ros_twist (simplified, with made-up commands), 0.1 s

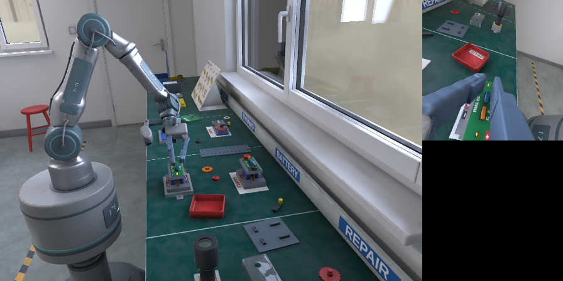R 439 -23 123, 17 -76 -63, -97 -23 2, 14. Base. Camera 647 -1026 629, -7 92 -39, 100 5 -5

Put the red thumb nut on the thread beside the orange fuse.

twist: {linear: {x: 0.078, y: 0.052, z: 0.076}, angular: {x: 0.53, y: 0.31, z: 0.09}}
gripper: {position: 0.022}
cmd_vel: {linear: {x: 0.000, y: 0.000}, angular: {z: 0.00}}
